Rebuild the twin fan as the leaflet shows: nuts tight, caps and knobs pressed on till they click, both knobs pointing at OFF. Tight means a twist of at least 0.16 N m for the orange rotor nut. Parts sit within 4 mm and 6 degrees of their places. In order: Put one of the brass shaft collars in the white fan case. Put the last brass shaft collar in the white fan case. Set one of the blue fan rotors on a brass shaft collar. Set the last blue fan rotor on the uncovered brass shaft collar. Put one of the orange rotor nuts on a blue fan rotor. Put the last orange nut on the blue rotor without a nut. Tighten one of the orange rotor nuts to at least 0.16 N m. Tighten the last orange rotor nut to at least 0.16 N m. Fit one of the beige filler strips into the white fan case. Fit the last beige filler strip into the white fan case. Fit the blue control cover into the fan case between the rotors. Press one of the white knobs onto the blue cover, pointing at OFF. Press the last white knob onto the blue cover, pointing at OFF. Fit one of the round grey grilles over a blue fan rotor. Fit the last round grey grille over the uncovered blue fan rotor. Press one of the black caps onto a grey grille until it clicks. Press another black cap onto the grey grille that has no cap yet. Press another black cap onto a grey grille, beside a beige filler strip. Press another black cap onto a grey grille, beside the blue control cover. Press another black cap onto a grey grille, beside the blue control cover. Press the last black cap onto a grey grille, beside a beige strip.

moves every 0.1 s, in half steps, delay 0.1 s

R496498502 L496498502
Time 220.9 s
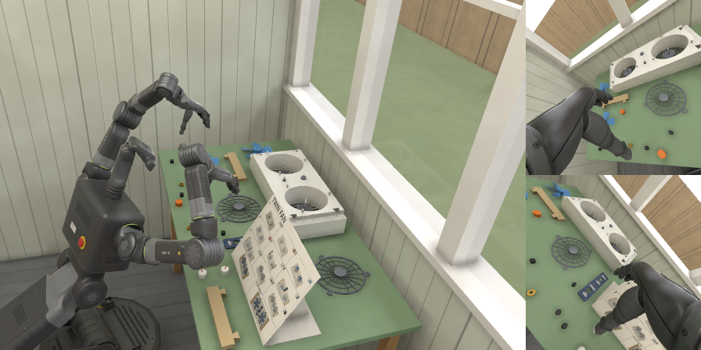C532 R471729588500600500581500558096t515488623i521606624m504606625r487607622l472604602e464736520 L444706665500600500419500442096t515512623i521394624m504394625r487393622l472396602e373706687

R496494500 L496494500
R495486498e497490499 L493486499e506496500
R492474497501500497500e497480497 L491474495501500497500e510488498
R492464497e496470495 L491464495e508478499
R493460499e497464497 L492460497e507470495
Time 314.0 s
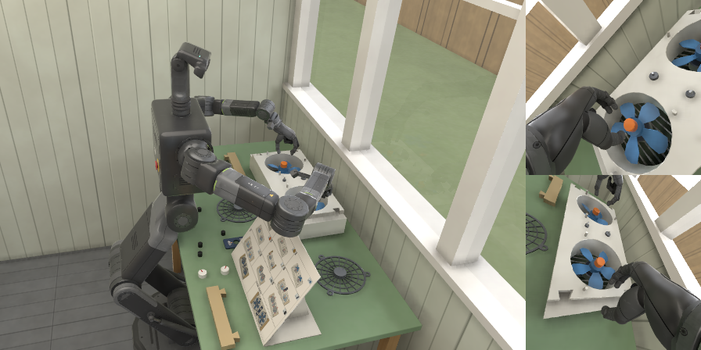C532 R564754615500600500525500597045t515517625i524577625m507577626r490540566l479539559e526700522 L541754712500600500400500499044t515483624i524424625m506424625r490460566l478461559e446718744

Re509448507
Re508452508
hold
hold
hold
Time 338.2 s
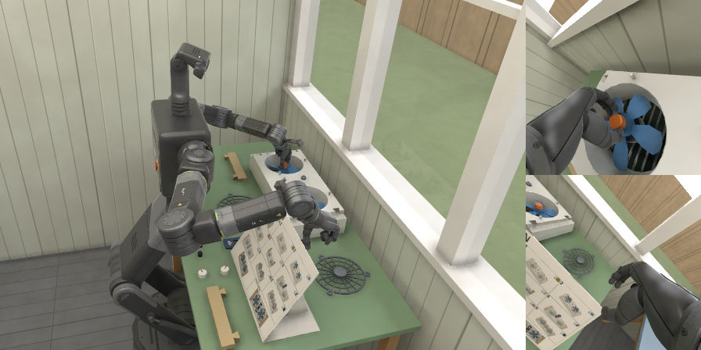C532 R546708504500600500586500551047t515516624i524577626m506577625r490540566l478539559e454684482 L541770712501600499462500407037t515479624i523427625m507427625r490459566l479460559e465725733

hold
L499500503501500502500
hold
Li500501500m500501500
L500500500t500496500i500505500m500505500
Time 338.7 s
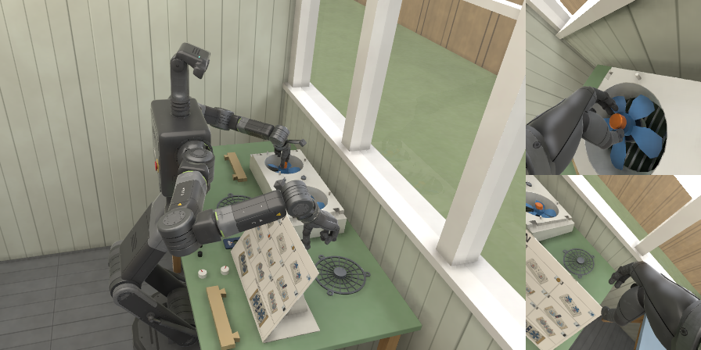C532 R546708504500600500586500551047t515516624i524577626m506577625r490540566l478539559e454684482 L541770712500600501474501404037t515479624i523427625m507428625r490459566l479461560e467726731

hold
Li500505500m500505500
Lt500501500i500501500m499500500
Lt501492499i500504499m499504499r500500499l500500499
L501500502498502501500t502479494i499509497m499509496r500500497l501500497
L501500502498532501500t503467489i498516495m500515494
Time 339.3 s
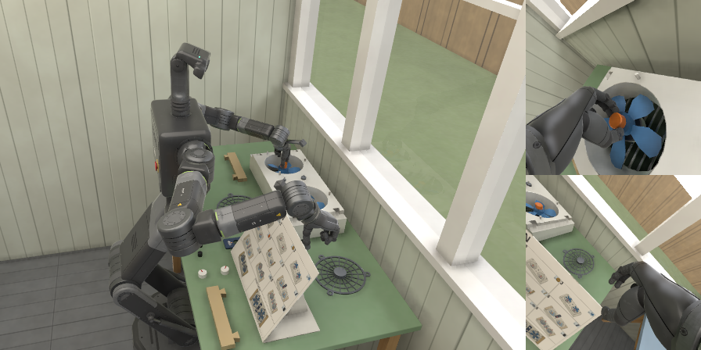C532 R546708504500600500586500551047t515516624i524577626m506577625r490540566l478539559e454684482 L541770712500600501474501404027t515476624i523433625m506433625r490459566l478461559e467726730

L502498504500576500500t503470489r500500497l501499497e448470548
L500498504499608498500m500513495r500500497l501499497
L500498504499616498500t504472490m499512495r500500497
L499500503500616500500t503474491i499512496m499511496r500500497l500500498
L499500503500616500500t501478493i499511497m500509497r500500497l500500498e440448543
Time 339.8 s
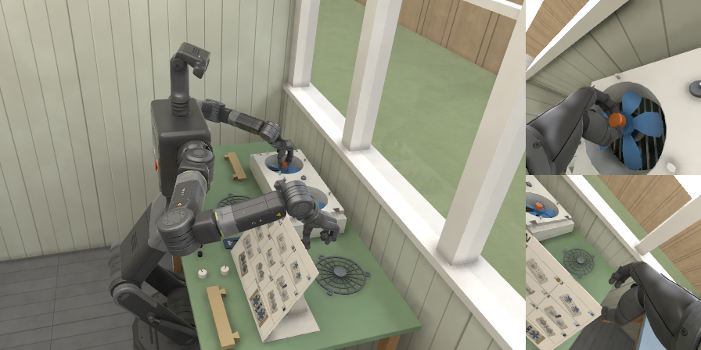C532 R546708504500600500586500551047t515516624i524577626m506577625r490540566l478539559e454684482 L541770712500600500422500437023t516473624i523435625m506436624r490460561l479460555e455720740

L501500502498608501500t500482495i499509498m500507498l500500498e461440536
L501500502497596499500t500484496m500506498r500499498l500499498e483436527
L499500503497586499500t500487497i499509498m500505498e501436517
L499500503497580499500t501488497i499508498r499499499
L500500504500574500500t501489497r499499499l500499499
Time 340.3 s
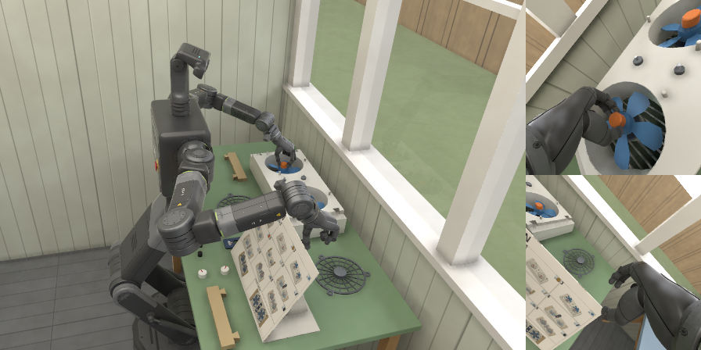C532 R546708504500600500586500551047t515516624i524577626m506577625r490540566l478539559e454684482 L541770712500600500402500520023t515473624i524434625m505435625r490459557l479459552e447706748

L500500504500572500500t500489497
L500500504500576500500t500488496r500499499
L499500503498584501500t500487496i498509497m500506498r500498499
L499500503498594501500t500486496i498510497e556514474
L499500503498604501500t500484495i498511497m500508497
